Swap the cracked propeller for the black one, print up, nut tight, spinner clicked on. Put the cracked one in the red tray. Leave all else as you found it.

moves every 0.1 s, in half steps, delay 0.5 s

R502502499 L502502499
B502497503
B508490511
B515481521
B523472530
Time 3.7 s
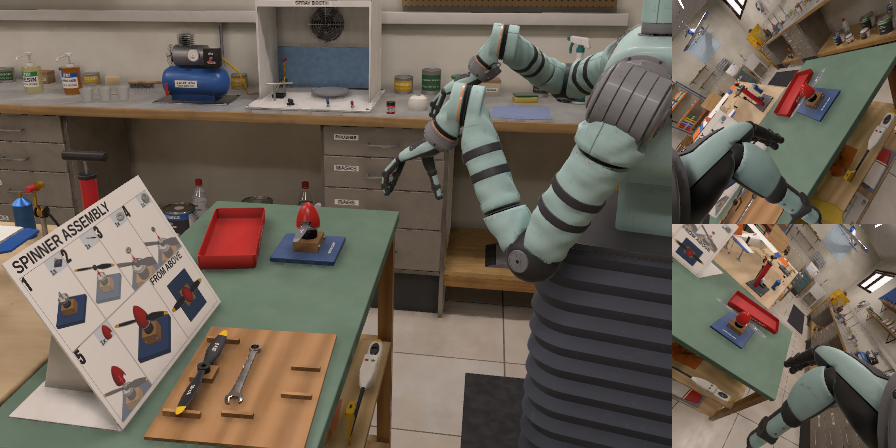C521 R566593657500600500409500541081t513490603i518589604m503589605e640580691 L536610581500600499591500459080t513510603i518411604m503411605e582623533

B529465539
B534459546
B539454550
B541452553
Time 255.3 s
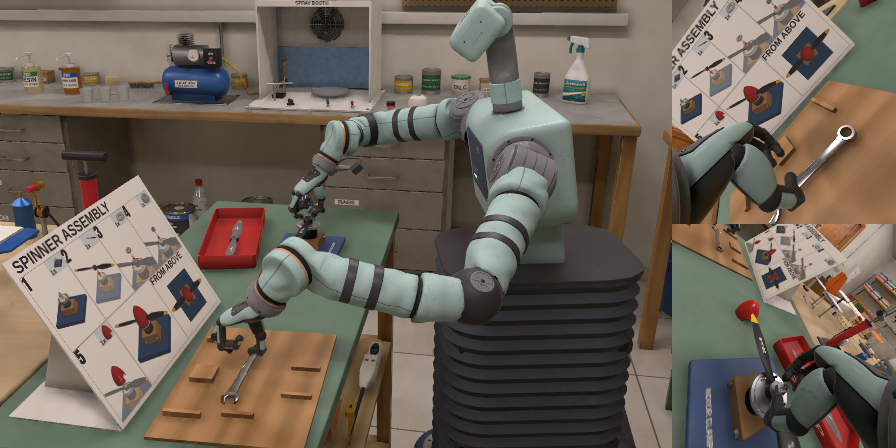C521 R482647644500600501420501440012t515522590i515557592m505536560e524615726 L458657512500600500598500479014t514479590i514442592m505463562e553629505

R503500495500396500500e465500436
R505500495500396500500
R505500495500394500500
R505500497502394500500
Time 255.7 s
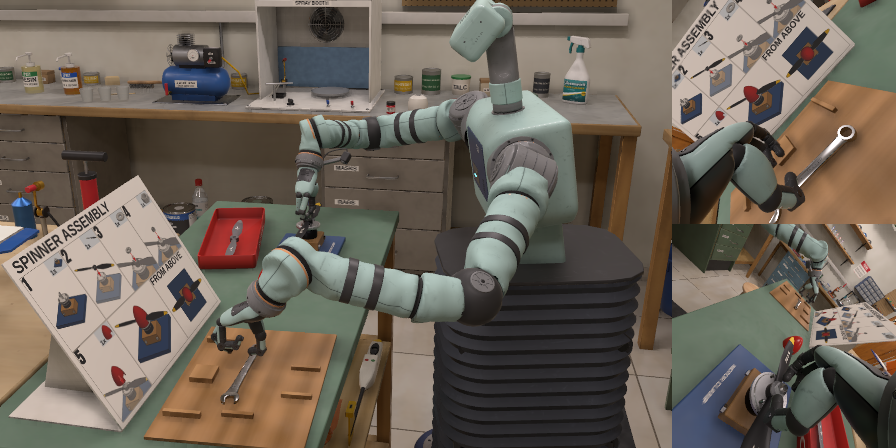C521 R482647644500600500487500401011t515522591i515557592m505536562e524618724 L458657512500600500598500479014t514479590i514442592m505463562e553629505

R505500497502404500500
R503498497502442500500
R503498497502480501500
R504500499
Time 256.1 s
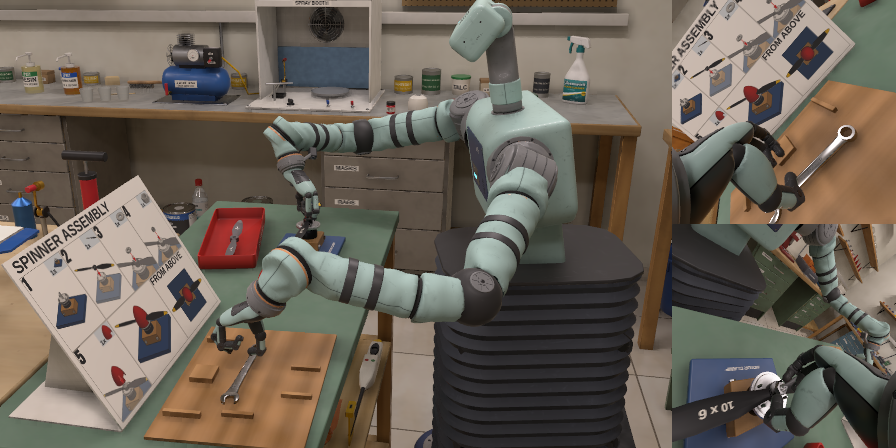C521 R482647643500600499563499422012t515522591i515557592m505536562e516616710 L458657512500600500598500479014t514479590i514442592m505463562e553629505

hold
hold
hold
Rt500505500i500495500
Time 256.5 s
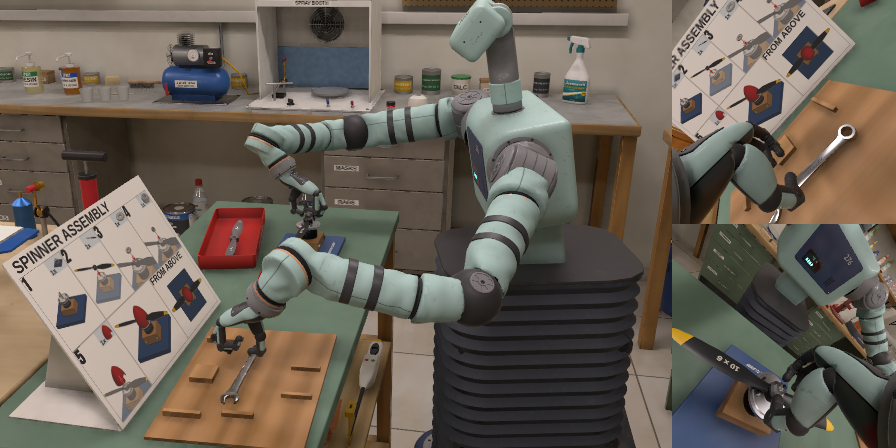C521 R482647643500600499591499458012t515522591i515557592m505536562e512610699 L458657511500600500598500479014t514479590i514442592m505463562e553629505

R504502499502502500500
R504502499502506500500i500494500
R501502498500510500500i501494500
R501500498500516500500t500497500i501494500
R503500497500526500500t500497500i500499499
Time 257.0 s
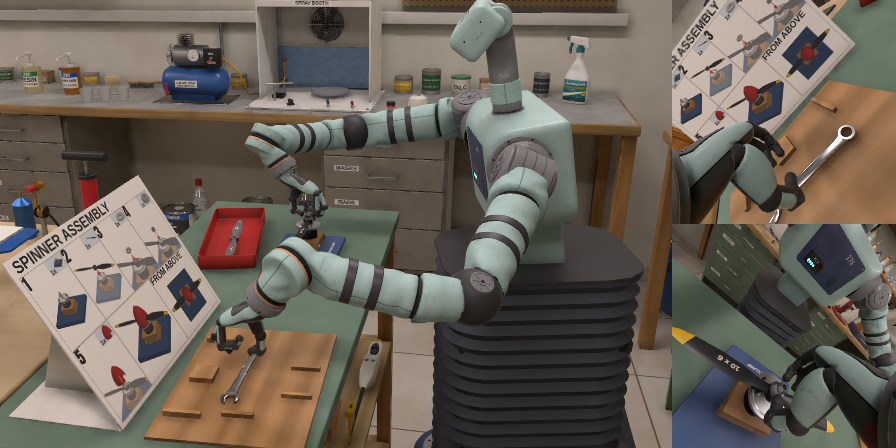C521 R482647643500600499591500458010t515523591i515556592m505536562e512610699 L458657511500600500598500479014t514479590i514442592m505463562e553629505

R502502500500556502500t500501498i500497497m500500499
R500502500500586500500t500506497i501494495m500500497
R500502502500600500500t501508497i502492496
R500502502498602500500m500500497e539530571
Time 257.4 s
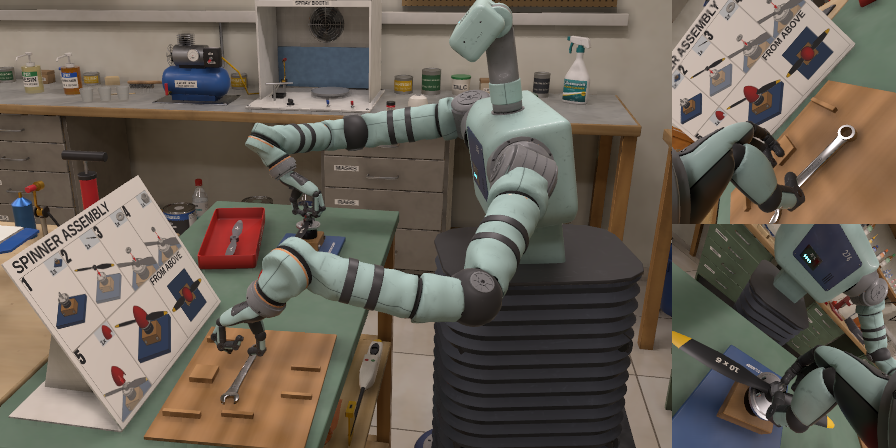C521 R482647643500600500587500451004t515526591i515549593m505536562e512611701 L458657512500600500598500479014t514479590i514442592m505463562e553629505

R500502502498602500500i501491496m500500497
R502502501498604500500t501507497
R502502501500604500500i501491495m500500497e529500547
R504502501500602500500
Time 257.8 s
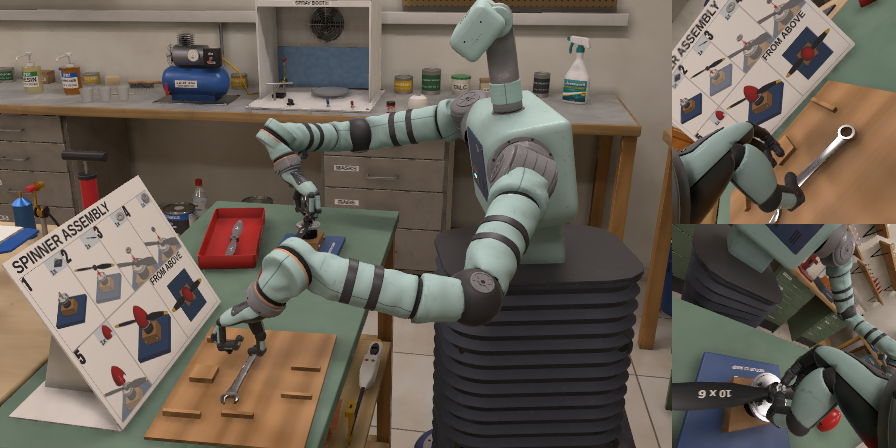C521 R482647643500600501547501412004t514526590i515549591m505536560e518616713 L458657512500600500598500479014t514479590i514442592m505463562e553629505

R506502501498602500500m500500497
R506502501498602500500
R506502499500602500500e480490478
R506502499500602500500
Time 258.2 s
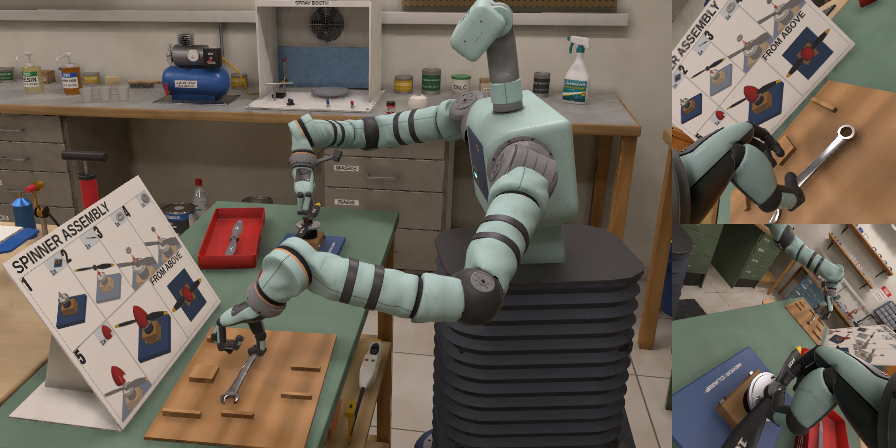C521 R481647644500600501470501405003t515527590i515549592m505536557e525617726 L458657511500600500598500479014t514479590i514442592m505463562e553629505

R507502496500602500500t500506498m500501499
R507502496502604500500
R507502496502604500500
R505502497502596501500
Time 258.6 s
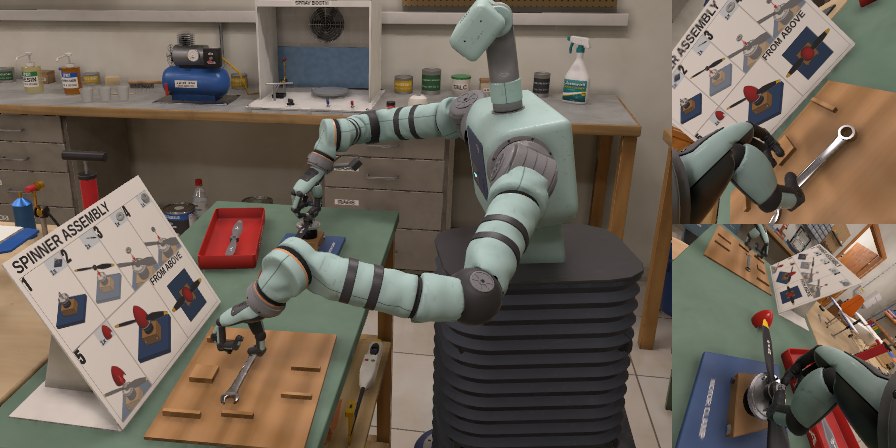C521 R482647644501600500411500454003t515527589i515549592m505536554e523613725 L458657512500600500598500479014t514479590i514442592m505463562e553629505

R503502495504558501500
R503500495502520501500
hold
R503502497502500500500
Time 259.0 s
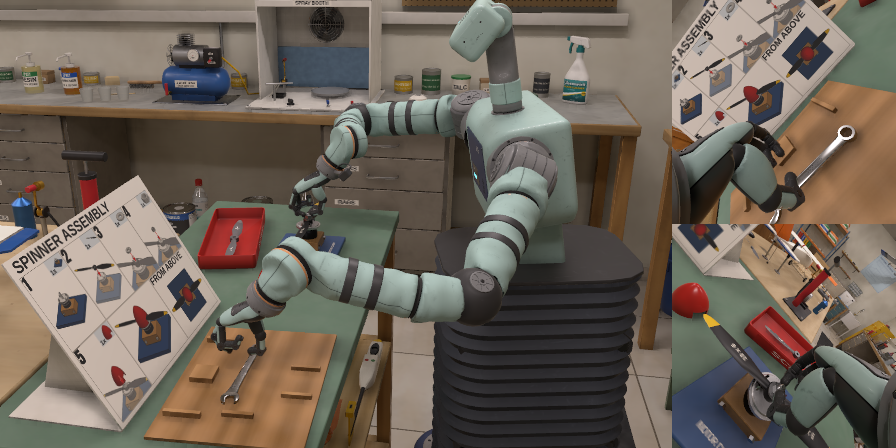C521 R482647645501600499405501531003t515527589i515549592m505537553e514602711 L458657512500600500598500479014t514479590i514442592m505463562e553629505

hold
Rt501504499i502493496
R503502497500498500500t500501500i500497499
R503502495500496500500t500499500i500501500
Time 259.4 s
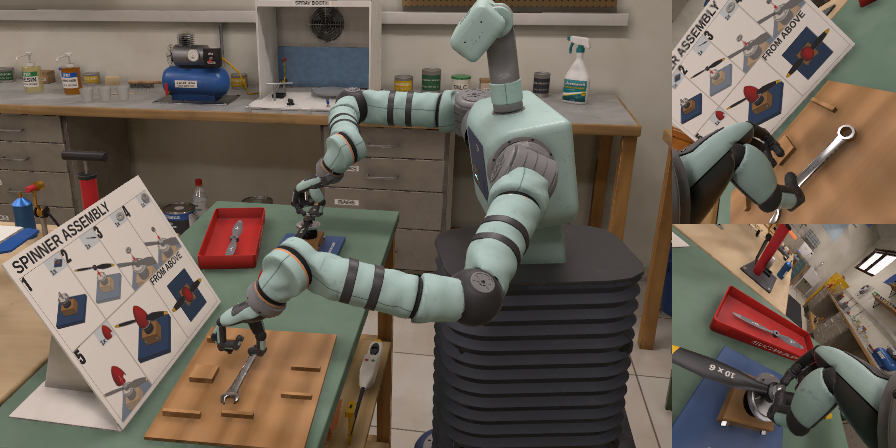C521 R482646645500600500416500555003t514527589i515549592m505537553e512594704 L458657512500600500598500479014t514479590i514442592m505463562e553629505

R503502495500490500500
R503502497500478500500t500497500i500502500
R501502498500446500500t500497500i500503500
R501502498500414500500t500494501i499507500m500500501
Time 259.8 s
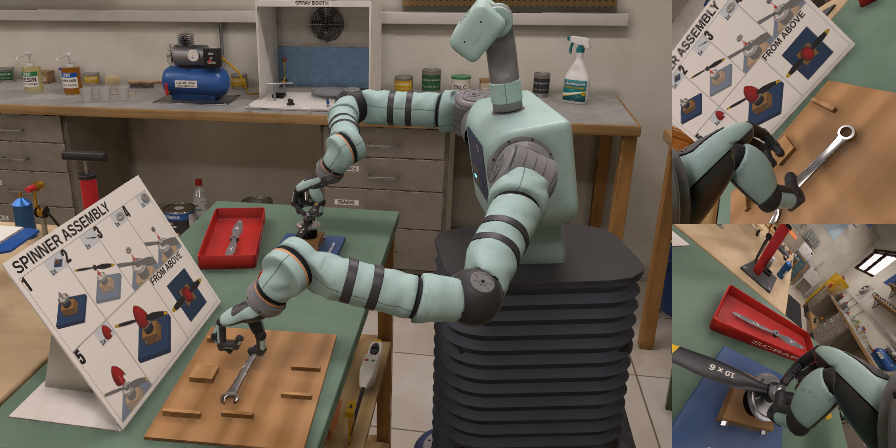C521 R482646645500600500416500554003t515527589i516549592m505537553e512594704 L458657512500600500598500479014t514479590i514442592m505463562e553629505

R502502500500400500500t500497501i499507499m500499505
R501500498500394502500i499504499m500499506
R501500496499394502500m500499506
R501500496498396500500m500500505e540538548
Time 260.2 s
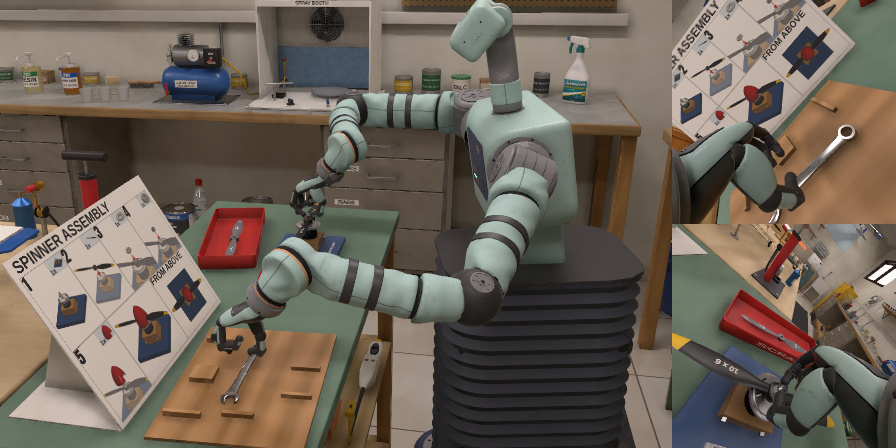C521 R482647644501600500406501534007t514525589i515551592m505537553e514601709 L458657511500600500598500479014t514479590i514442592m505463562e553629505

R501500498498396500500
R500502498498394500500
R499502496498396500500
R501500496498396500500e485516469
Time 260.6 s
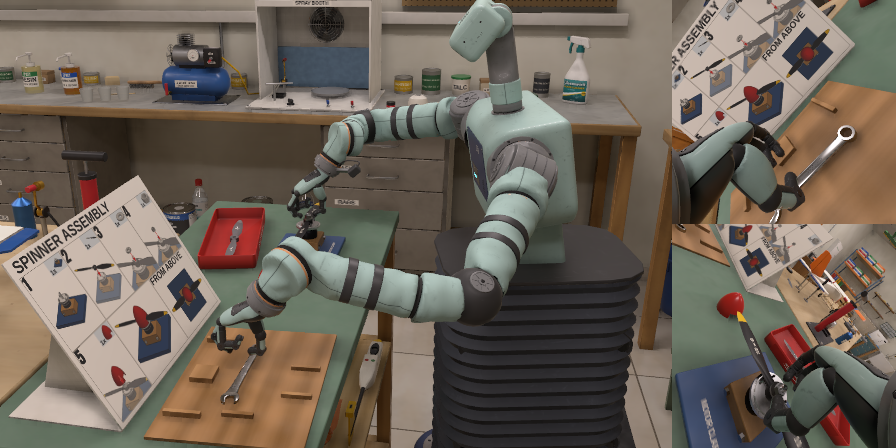C521 R482647644501600501410501457012t514522590i514557591m505536559e522614724 L458657512500600500598500479014t514479590i514442592m505463562e553629505

R503498495498396499500
R505500495500396498500
R505500495500396500500
R505500495500396500500
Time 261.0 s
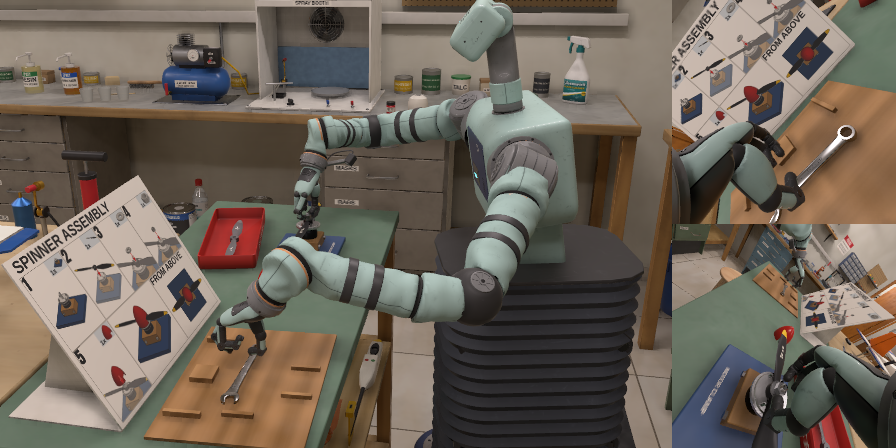C521 R482647644500600501468501405012t514522590i514557591m505536562e525617726 L458657512500600500598500479014t514479590i514442592m505463562e553629505

R505500495502396500500
R503500497502404500500
R503498497502440500500
R503498497502478501500
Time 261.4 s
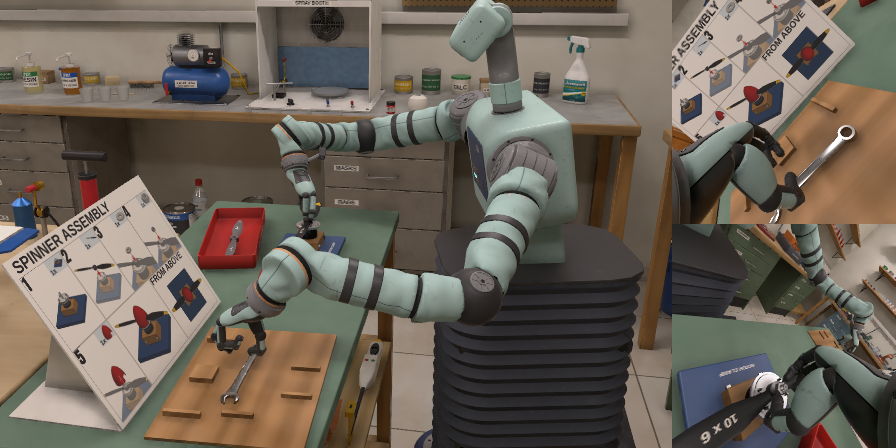C521 R482647644500600499546500411012t514522590i514557591m505536562e518617714 L458657512500600500598500479014t514479590i514442592m505463562e553629505

hold
hold
R502502500
hold
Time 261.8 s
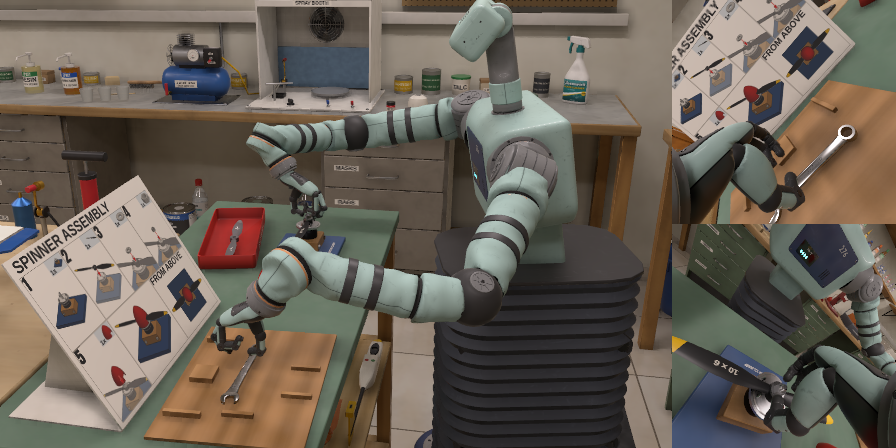C521 R482647643501600499590499457012t514522590i514557591m505536562e512610700 L458657511500600500598500479014t514479590i514442592m505463562e553629505

hold
R504502499
hold
hold
hold
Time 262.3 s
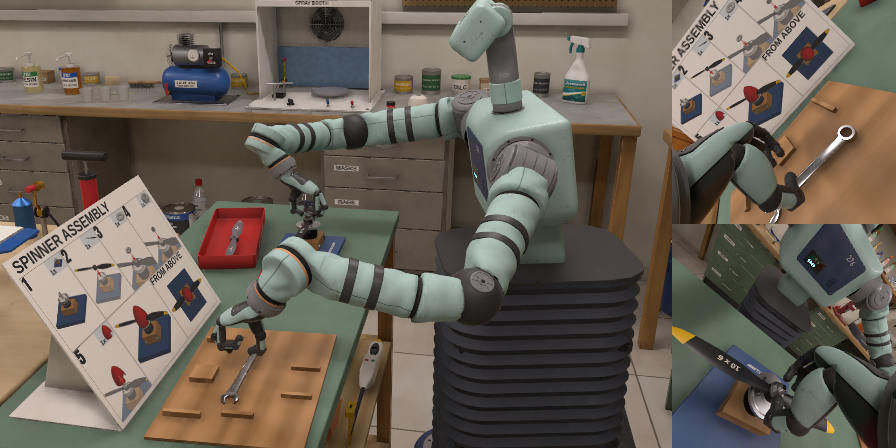C521 R482647643500600500591500459012t514522590i514557591m505536562e512610699 L458657511500600500598500479014t514479590i514442592m505463562e553629505

R502502500500502500500t500505500i500495500
R502502500500504500500
R503500497500506500500
R503500497500508500500i501495500
R503502497500514500500i500495500
R503502497500526500500t500501500i500495500
R502500500500556500500t500499499i500499499
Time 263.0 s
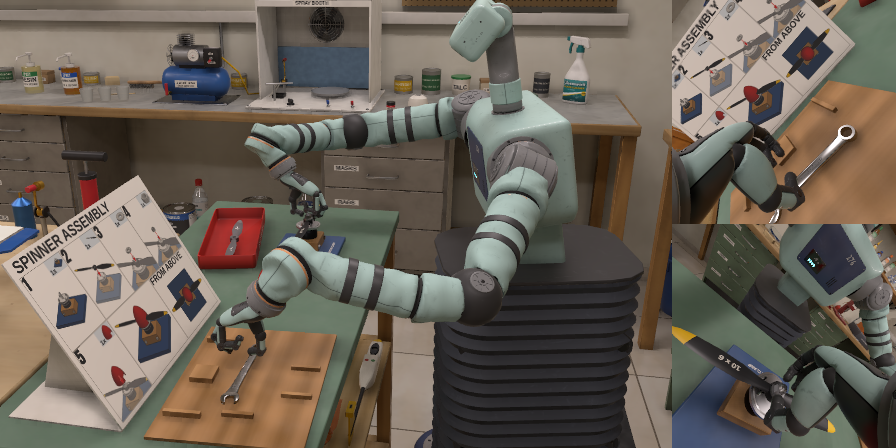C521 R482647644500600499591500458009t514524590i514555591m505536562e512610700 L458657511500600500598500479014t514479590i514442592m505463562e553629505

R500502500500586500500t501504498i501495497m500500499
R500502502500600500500t502509495i502491494m500500497
R500500502500602500500t502511495i502490494e539530569
R500502502500602500500t502511495i503488493m500500497
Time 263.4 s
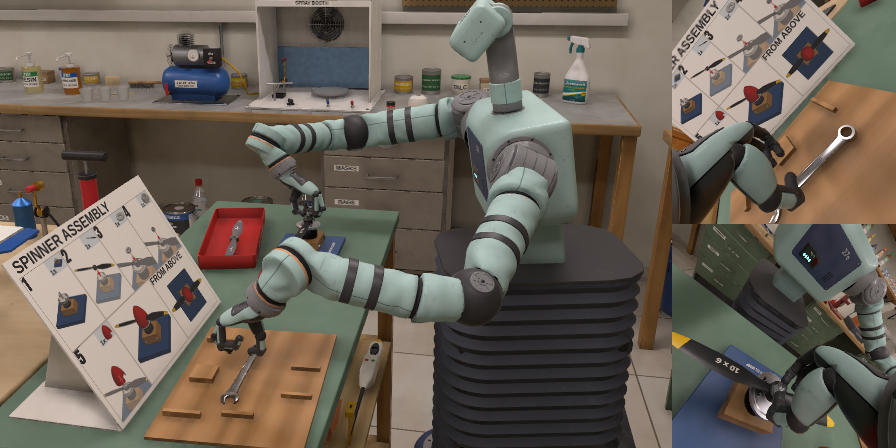C521 R482647643500600499586499449004t514527590i515550592m505536562e513611702 L458657511500600500598500479014t514479590i514442592m505463562e553629505

R502502501498602500500m500500497
R502502501499602502500
R504502501500602500500m500500497e518492533
R504502501500602500500
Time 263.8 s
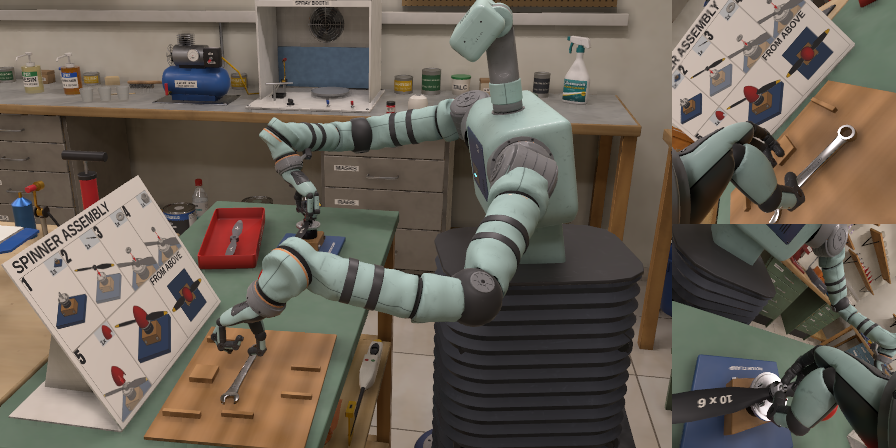C521 R482647643500600500538500407003t515528589i515550591m505536560e520617717 L458657511500600500598500479014t514479590i514442592m505463562e553629505

R504502499498602500500
R506502499498602500500m500500498
R506502499500596500500
R503502497500558502500
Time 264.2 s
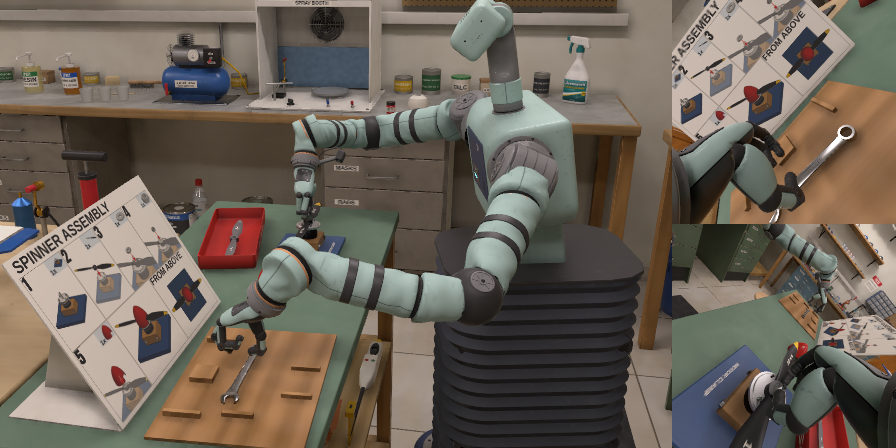C521 R481647644500600501462501408002t515528589i515549592m505536557e525616727 L458657511500600500598500479014t514479590i514442592m505463562e553629505

R503502497500520502500m500501499
R503502497
hold
Rt503509496i502491495
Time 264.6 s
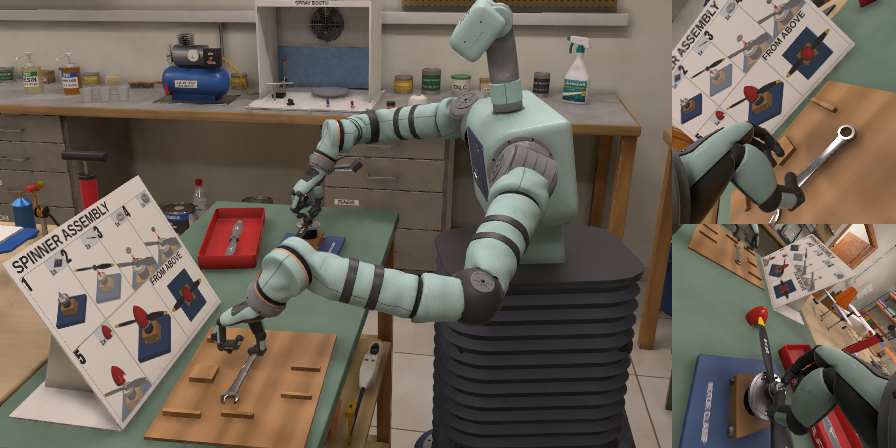C521 R482647645500600500408500461003t513528590i515550592m506536554e521611723 L458657512500600500598500479014t514479590i514442592m505463562e553629505

R503502495502498500500t501503499i501497499
R503502495502496500500t500499500i500501500
R503502495500490500500
R503502497500480500500t500498500i499502500
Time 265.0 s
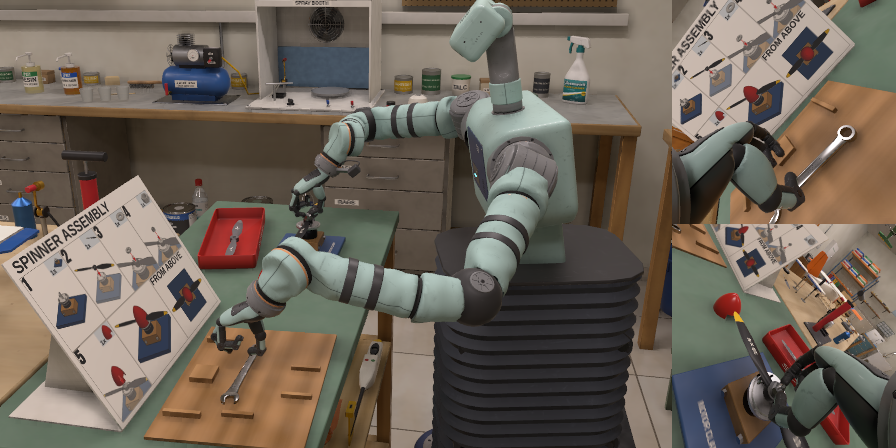C521 R482647645499600500403499477004t513527590i515549591m505537553e520610722 L458657512500600500598500479014t514479590i514442592m505463562e553629505

R503502497500458500500t500497500i499503500
R501502498500434500500t500494501i499507500m500499502e526526531
R501502498500422500500t501497501m500499505
R501500498500426500500
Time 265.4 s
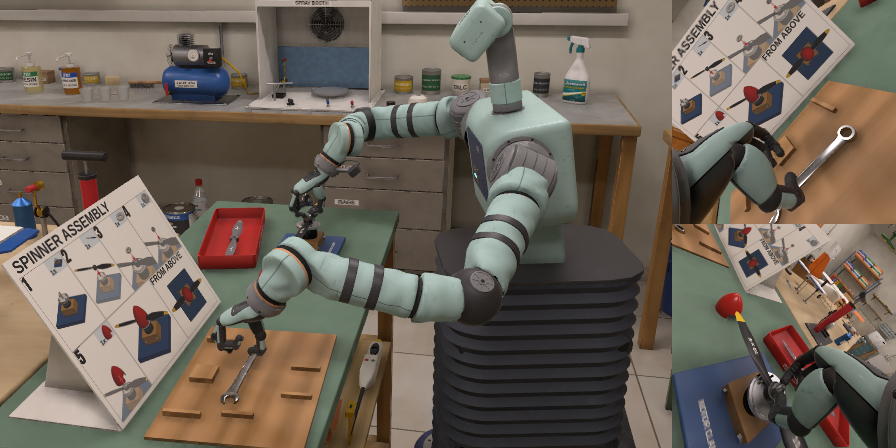C521 R482647644500600500404500473005t512526590i516550591m505537553e521611722 L458657511500600500598500479014t514479590i514442592m505463562e553629505

R501498496498456500500i500501500m500500505
R501500496498486500500t501500500m500500505
hold
hold
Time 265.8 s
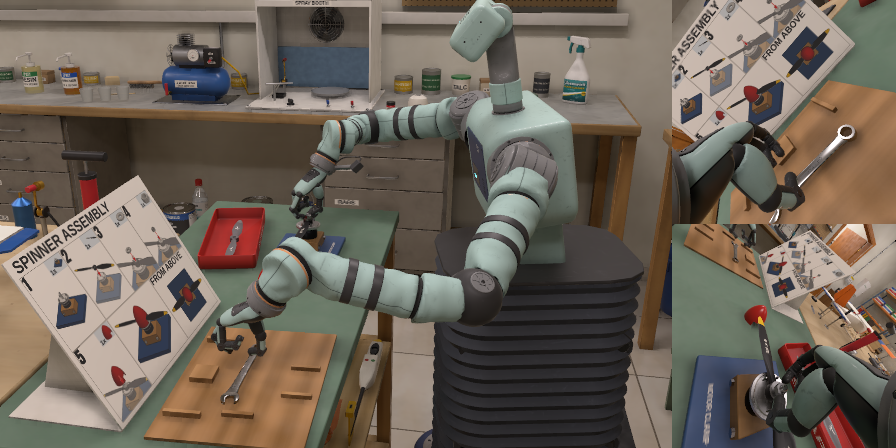C521 R482647644500600500425500434012t513522590i514556592m505536555e525614727 L458657512500600500598500479014t514479590i514442592m505463562e553629505

R504496499 L504512499
R504492499500498500500 L504522499
R503484497 L503532497
R501478498500498500500 L503540497
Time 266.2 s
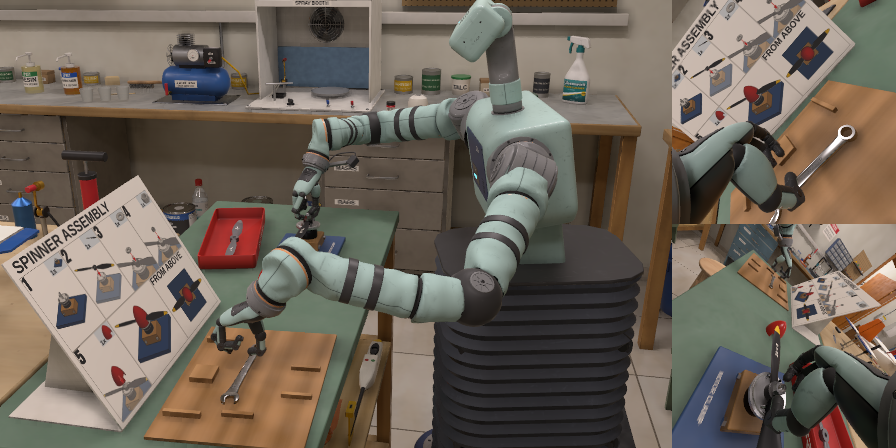C521 R481647644500600500439500421012t514522591i514557592m505536561e525615728 L458657511500600500598500479014t514479590i514442592m505463562e553629505

R499480496499492496500 L504534499
R497484497498486490500m500500501 L504526499
R496490499497480486500 L504518499
R494494499496476484500 L501510498
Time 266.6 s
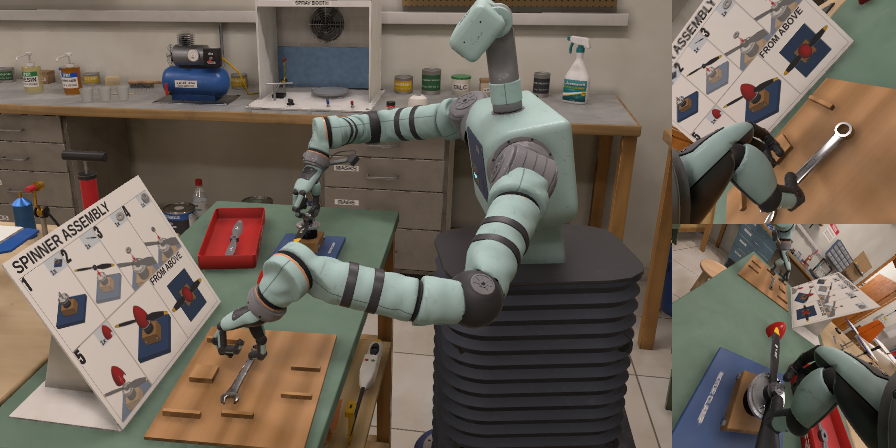C521 R482645644500600499440499420012t514522591i514557592m505536562e525613728 L458661512500600500598500479014t514479590i514441592m505463562e554631505

R497496497498484490500 L501506498
hold
hold
R504502499500500500500
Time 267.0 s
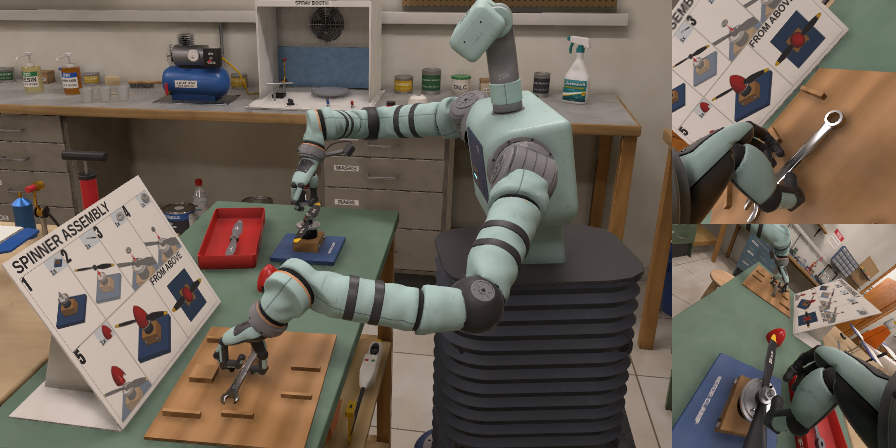C521 R481641644507600498448502414012t514522591i514557592m505536562e524611727 L458666512500600500598500479014t514479590i514442592m505463562e554633506

hold
hold
R497498497498488492500 Lt500498500i500503500
R495496497496474484500 Lt501495500i501505500
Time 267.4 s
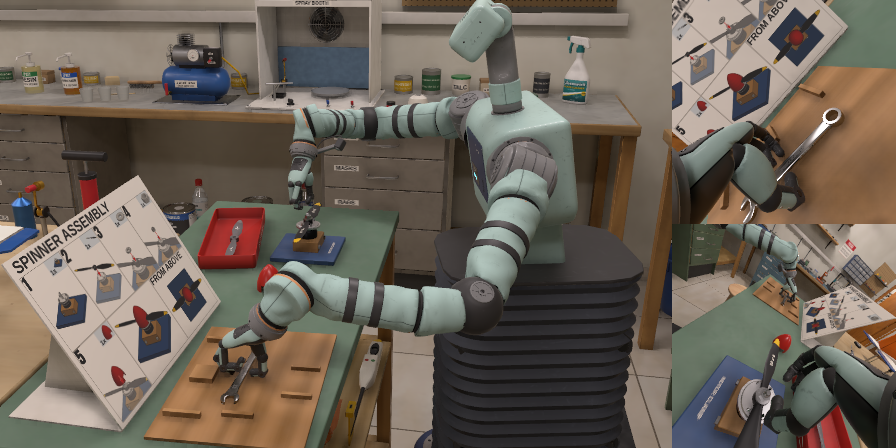C521 R480640644511599498455503411012t514522591i514557592m505536563e523611726 L458667512500600500598500479014t514479590i514441592m505463562e554633506

R493496496494470483500
R493496496494470483500 Li500505500
R493496497494470483500 Li500505500
R493496496494472483500 Lt500499500i500505500
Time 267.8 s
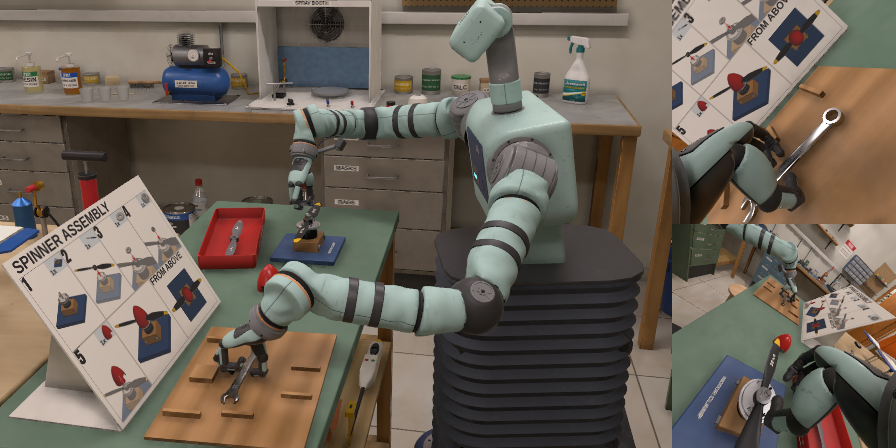C521 R480640644514599497459503409012t514522591i514557592m505536563e522611725 L458667512500600500598500479013t514479590i514442592m505463562e554633506

R495496495494474483500 Lt500498500i501505500
R497496497496474484500 Lt500497500i501505500
R497498497498480490500 Lt500501500i500501499
R499500496499488494500 Lt500499499i500503498m500500499
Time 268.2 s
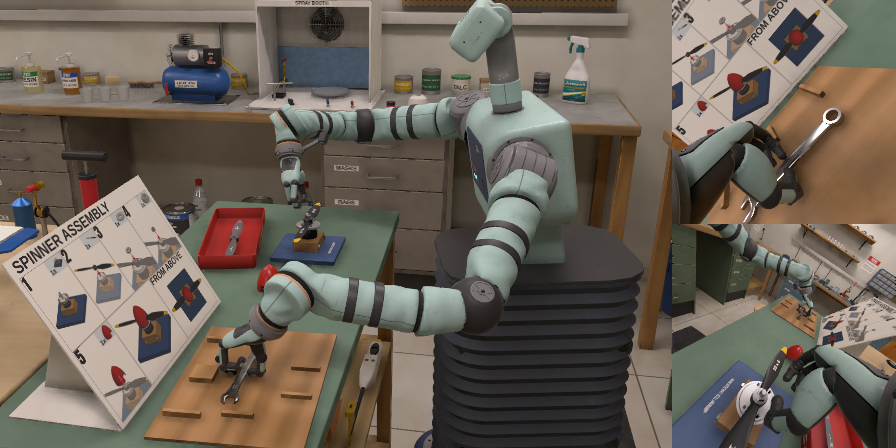C521 R478639644528596497482503402012t514522591i514557592m505536563e519611718 L458667512500600500598500479006t515474590i515448592m505463562e554633506

Lt500498498i500504497m500500498
Lt500496498m500500497
hold
Lt501495499i501505498m500500497
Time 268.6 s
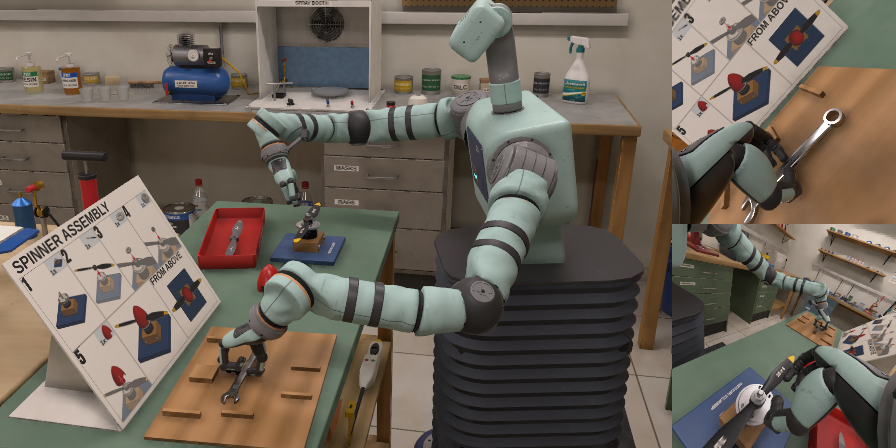C521 R477638643539592500500500400012t514522591i514557592m505536563e515610710 L458667512500600500598500479003t515473591i515451592m505464562e554633506

hold
Lt501494498i501506497m500500497
hold
Lt501492497i502508496m500500497
L504500499
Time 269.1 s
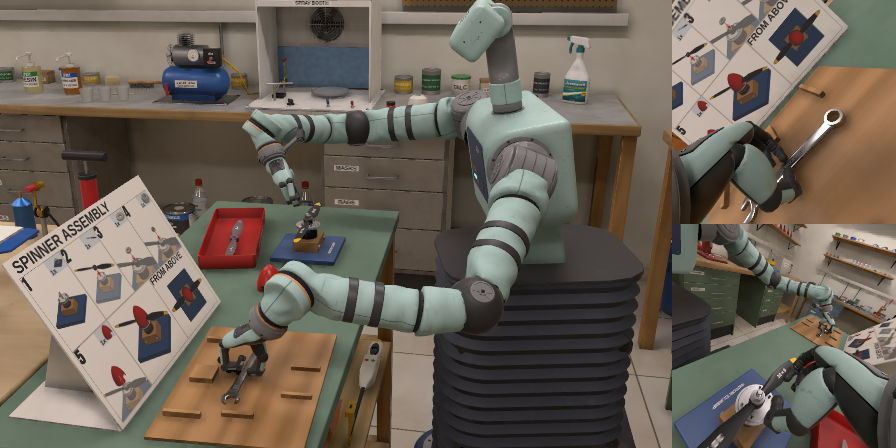C521 R477638643540592501503500400012t514522591i514557592m505536563e514610709 L458667512500600500598500479003t515474590i515452592m505463559e554633506

L504496499
L501492498t500492496m500499498
L501488498
L504486499
L504482499
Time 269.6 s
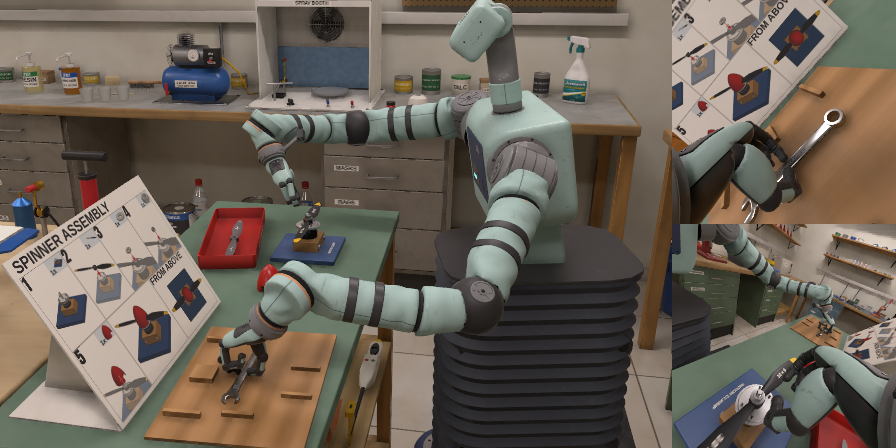C521 R477638643540592501503500400012t514522591i514557592m505536563e514610709 L458667512500600500598500479003t515473590i516452592m505463555e555633506

L501482498
L501486498
L501492498
L503496497
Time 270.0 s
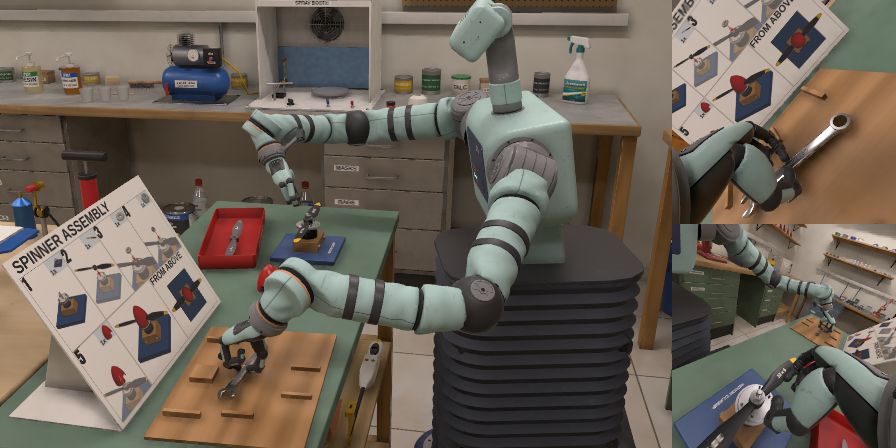C521 R477638643540592501502500400012t514522591i514557592m505536563e514610709 L458664512500600500598500479003t515473591i517452592m505462553e554632506

hold
hold
hold
L502496500
